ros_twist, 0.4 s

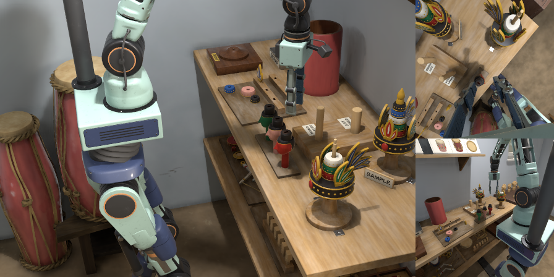R 445 -185 254, 1 -1 -100, -62 -79 0, 49. Base. Camera -64 -1462 1045, 17 82 -55, 97 -23 -4

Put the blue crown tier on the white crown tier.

twist: {linear: {x: -0.044, y: 0.242, z: -0.020}, angular: {x: -0.01, y: 0.00, z: 0.29}}
gripper: {position: 0.049}
cmd_vel: {linear: {x: 0.000, y: 0.000}, angular: {z: 0.000}}
